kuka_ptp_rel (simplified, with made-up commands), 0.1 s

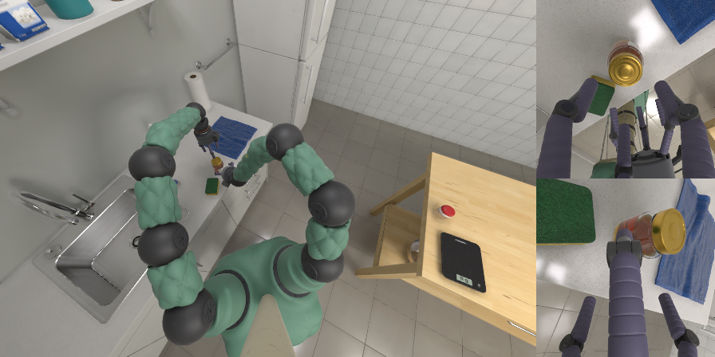R joints -14 33 43 90 -157 29 53, 597 24 80, 67 23 -71, 67 24 71, 86. L joints -12 60 2 59 -21 66 -126, 680 54 180, -1 0 -100, 53 -85 0, 66. Torso joints 371. Camera 39 -22 914, 46 -17 -87, -34 -94 0

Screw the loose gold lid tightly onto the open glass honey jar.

END
